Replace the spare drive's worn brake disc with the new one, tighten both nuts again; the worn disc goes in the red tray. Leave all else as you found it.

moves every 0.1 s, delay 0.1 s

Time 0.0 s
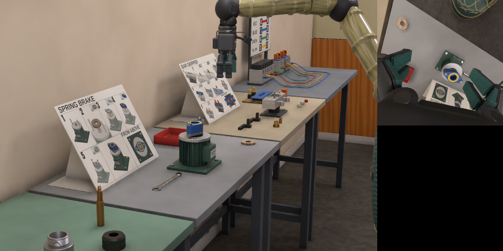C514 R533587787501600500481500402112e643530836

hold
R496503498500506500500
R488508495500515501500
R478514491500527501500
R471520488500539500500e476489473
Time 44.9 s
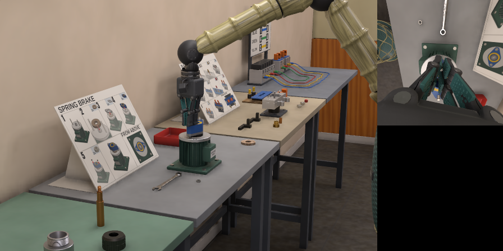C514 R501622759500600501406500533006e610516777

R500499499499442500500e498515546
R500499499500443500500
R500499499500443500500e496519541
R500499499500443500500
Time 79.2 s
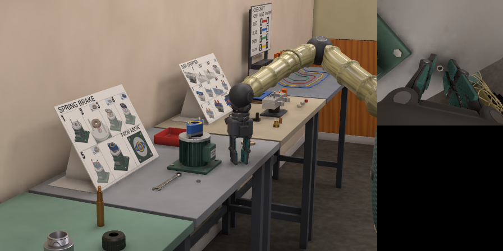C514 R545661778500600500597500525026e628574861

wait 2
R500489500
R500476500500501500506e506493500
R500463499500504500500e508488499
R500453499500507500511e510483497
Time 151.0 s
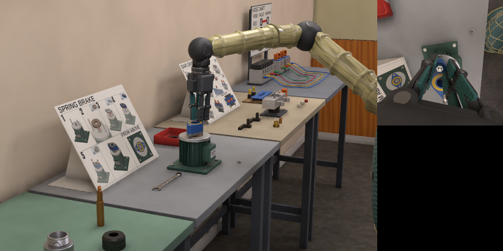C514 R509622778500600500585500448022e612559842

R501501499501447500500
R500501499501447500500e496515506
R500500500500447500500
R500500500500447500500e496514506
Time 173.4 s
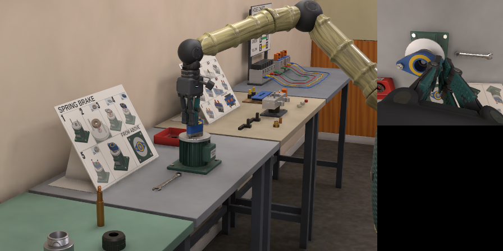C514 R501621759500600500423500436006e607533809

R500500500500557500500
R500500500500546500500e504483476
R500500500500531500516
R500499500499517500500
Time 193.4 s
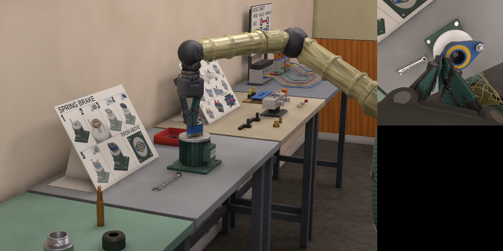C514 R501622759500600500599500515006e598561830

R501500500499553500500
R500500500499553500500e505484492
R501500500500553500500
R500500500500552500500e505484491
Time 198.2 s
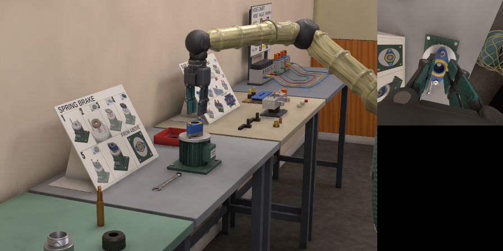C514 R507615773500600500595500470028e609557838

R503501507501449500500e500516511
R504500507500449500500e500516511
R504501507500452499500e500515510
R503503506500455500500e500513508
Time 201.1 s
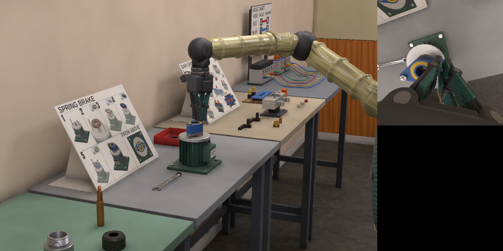C514 R509622778500600500595500533005e610566845

R500500499500550500500
R500500499499550500500e503488495
R500500500499551500500
R500500500500552500500e503487494
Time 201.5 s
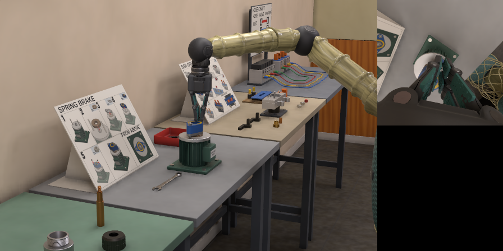C514 R509622778500600500595500470006e611561843

R500500500500552499500
R500500500500553499500e503485492
R500500500500553500500
R500500500500553500500e504484491
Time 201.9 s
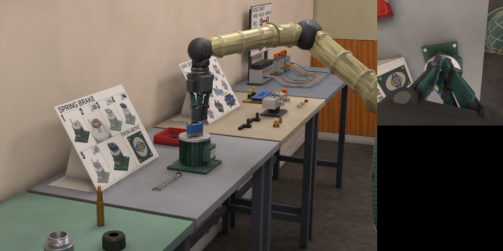C514 R509622778500600500544500410006e613555839

R500500500499554500500
R500500500499555500500e505483489
R500500500500556500500
R500500500500556500500e505482488
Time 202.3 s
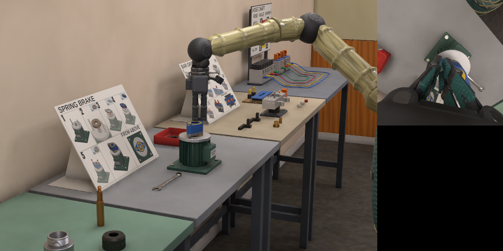C514 R509622778500600500481500402007e614548835

R500500500500556500500
R500499500500548501500e505483488
R500499500500534501500
R500499500500522500500
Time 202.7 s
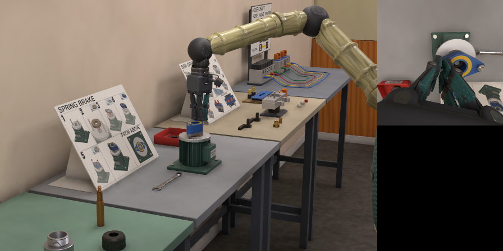C514 R509622778500600500428500430007e616542831

hold
hold
hold
R500500500500492501500
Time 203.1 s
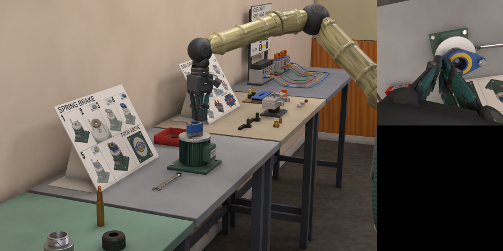C514 R509622778500600500424500435007e616541830

R500500500500479501516e499509508
R500500500500484500500
hold
R500500499500501500500
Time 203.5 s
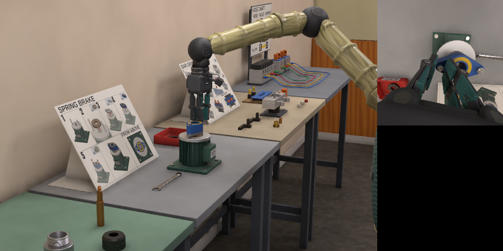C514 R509622778500600500440500420023e616544832

R500500499
hold
hold
R500492499
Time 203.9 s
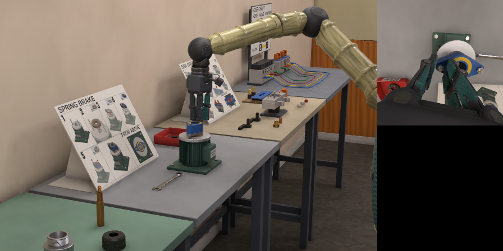C514 R509622778500600500440500420024e616544832

R499484499500498500500
R499483496500491500500
R498488493501482500503e496503500
R495493489501470500503e491509502
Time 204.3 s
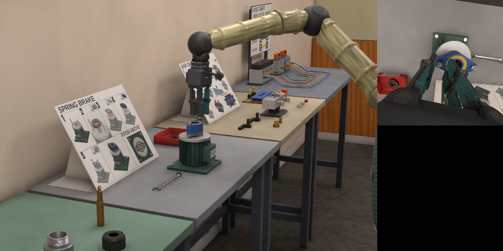C514 R509615776500600500457500410027e616543831

R493498486500460500500e487513502
R493500484500455500500e486514501
R493500483501453500500e486514500
R493500483500452500500e485514499
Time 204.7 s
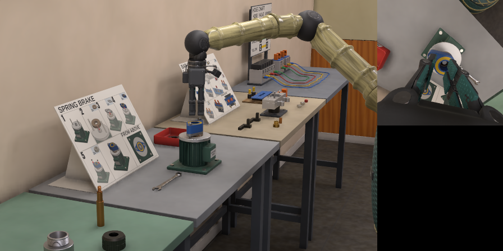C514 R506615770500600500515500401027e609549831

R493500483500452500503e486514498
R493500483500453500500e486514497
R493500483500454500500e485514497
R494501485500458501500e487512498
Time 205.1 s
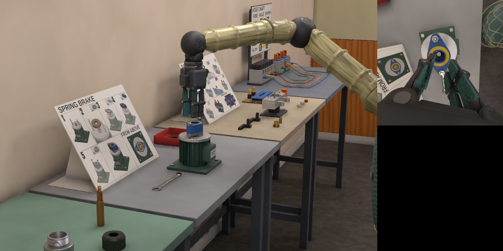C514 R503615763501600500576500435030e603555830

R495503488500464501500e489511498
R497507492500475500500
R497509495500486500500
R499506497500493500500
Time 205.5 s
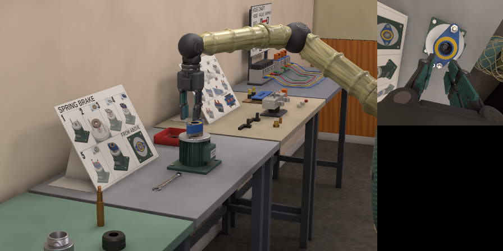C514 R501618759500600500595500470030e599559829

hold
hold
hold
R500504499500499500495
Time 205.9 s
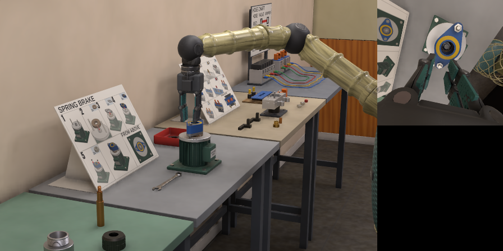C514 R501618759500600500596500472030e599559829

R500508499500497500492
R499510499
R499508499
R500504499
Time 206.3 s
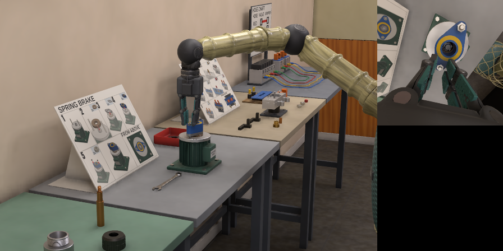C514 R501622758500600500597500475022e598560830

hold
hold
R500501500500500500478
hold
hold
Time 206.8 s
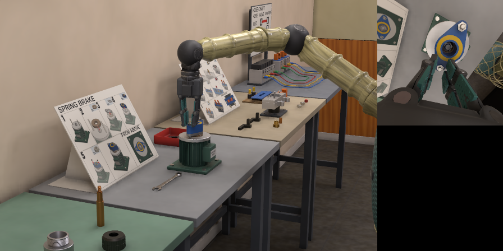C514 R501622759500600500597500475009e598560830

hold
R500500499500506500500
R500500499500518500500e501497499
R500500499500531500500
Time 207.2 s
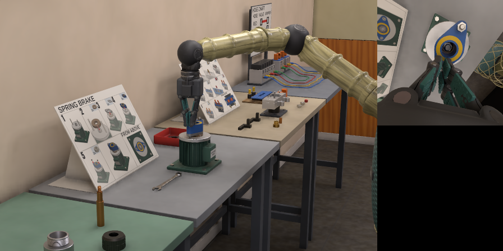C514 R501622759500600500595500468006e599560829

R500500499500542500500e504488494
R500500499500550500500
R500500500500553500500e505484492
R500500500499552500500
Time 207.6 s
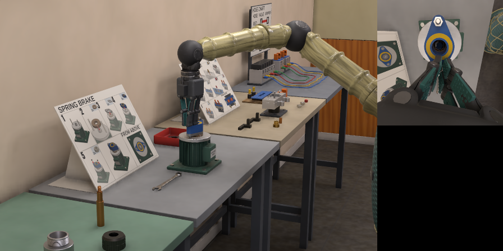C514 R501622759500600500561500421006e600554826

R500500500499552500500e506484491
R501500500500553500500
R501500500500553500500e506483488
R501500500500553501500
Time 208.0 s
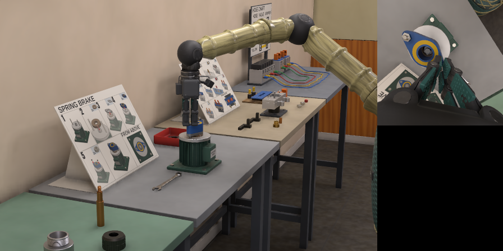C514 R501622759501600500494500400006e602547822

R501500500499555501500e506481486
R501500500500547501500
R501499500500535501500
R501500500500522500500
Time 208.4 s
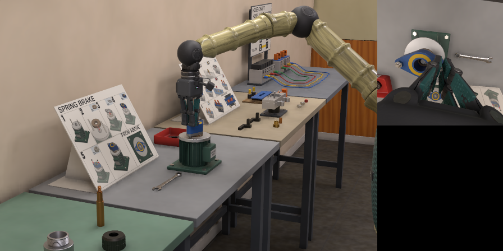C514 R501622759500600500434500425006e604540816

R501500500500512501500e502497499
hold
hold
R501499500500510500500
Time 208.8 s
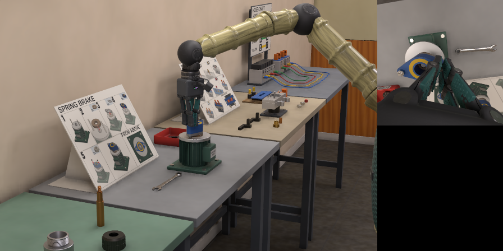C514 R501622759500600500426500433006e605540816

R500500500500515500500
R500500500500513500500
R500499500500509500500
hold
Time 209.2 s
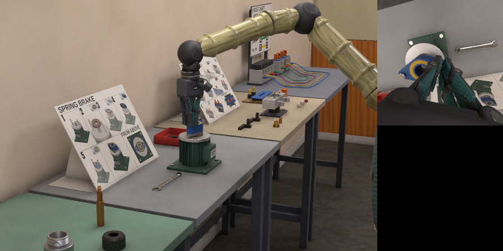C514 R501622759500600500420500439006e605539815

hold
R500499500500510500500
R500499500500514500500
hold
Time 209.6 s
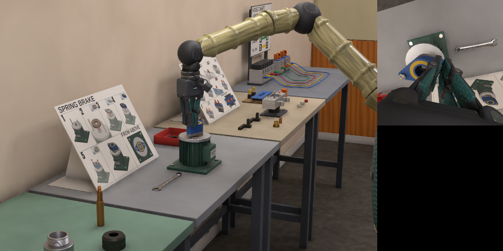C514 R501622759500600500418500442007e605538814

hold
hold
R500499500500490500500e499505506
R500499500500474500517
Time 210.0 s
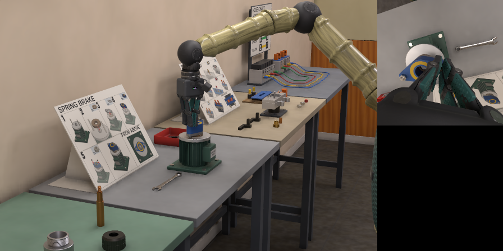C514 R501622759500600500422500437006e605539816

R501500500500478500500
R500500500
hold
hold
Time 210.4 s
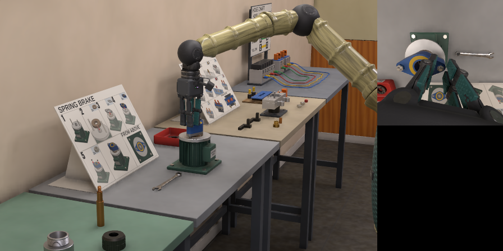C514 R501622759500600500436500423024e604541817

hold
R500492499e502500502
R501481500500500500520e505497501
R504469501e510491500
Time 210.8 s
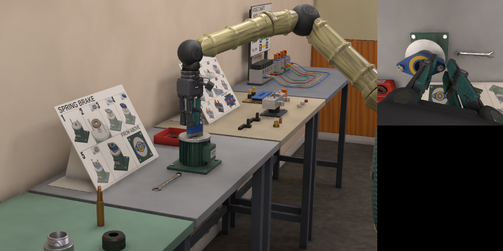C514 R501620759500600500436500423024e605540817

R509462501500500501534e514487500
R519463503e520486505
R528468506500500500518e526486511
R536475510e531488517
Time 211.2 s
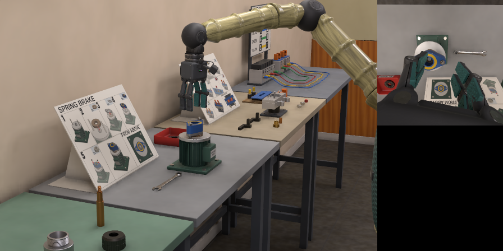C514 R507605760499600500436500424066e614534820

R541481511500500499512e535490520
R541485510e534492519
R535487508500500499504e529494517
R526491506e521497512
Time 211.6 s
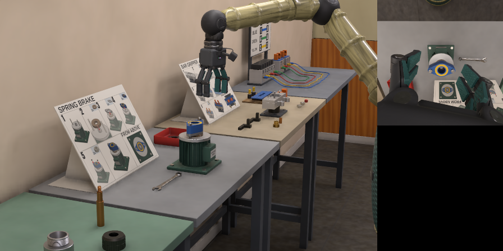C514 R525596765499600500436499424090e628531828

R517494504
R508498502
hold
R500500499
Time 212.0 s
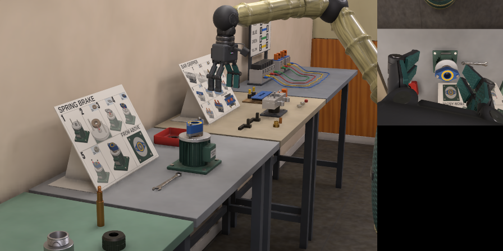C514 R530594767500600500436500424090e632530831

hold
hold
hold
hold
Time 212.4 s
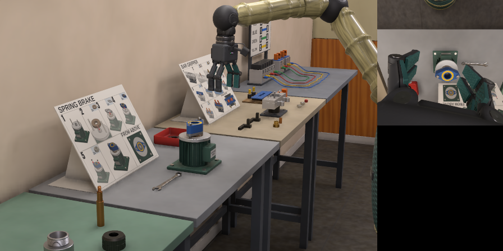C514 R530594766500600500436500424090e632530830

hold
hold
hold
hold
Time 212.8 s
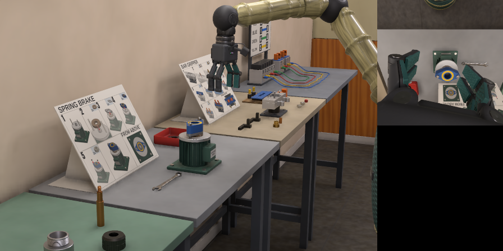C514 R530594766500600500436500424090e632530830

hold
hold
hold
hold
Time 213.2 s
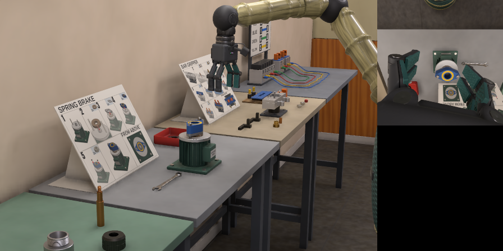C514 R530594766500600500436500424090e632530830

done
